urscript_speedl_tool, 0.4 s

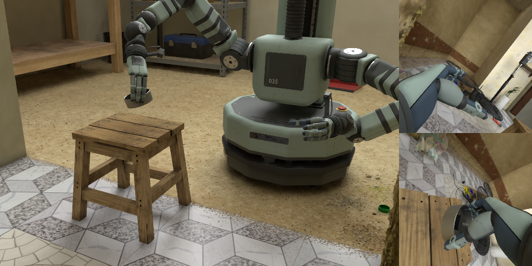R -175 313 1147, -11 99 -7, 25 -5 -97, 76, tips 13 -8 104, 18 80 106, 3 81 105, -11 79 102. L 272 353 1008, -99 -3 -16, -16 14 98, 81, tips 13 10 103, 18 -89 104, 3 -89 105, -11 -90 102. Camera 699, 0 35 94, 100 -1 0

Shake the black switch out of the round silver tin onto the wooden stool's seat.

speedl(in_tool([-0.013, 0.020, 0.012, 0.04, 0.43, 0.56]), a=5) # right
rq_move(63) # right
set_thumb([-0.003, -0.002, 0.000]) # right
set_index([0.000, 0.000, 0.000]) # right
set_middle([0.000, 0.000, 0.000]) # right
set_ring([0.000, -0.003, 0.002]) # right
speedl(in_tool([0.000, 0.000, 0.000, 0.00, 0.00, 0.00]), a=5) # left
rq_move(0) # left
set_thumb([0.000, 0.000, 0.000]) # left
set_index([0.000, 0.000, 0.000]) # left
set_middle([0.000, 0.000, 0.000]) # left
set_ring([0.000, 0.000, 0.000]) # left
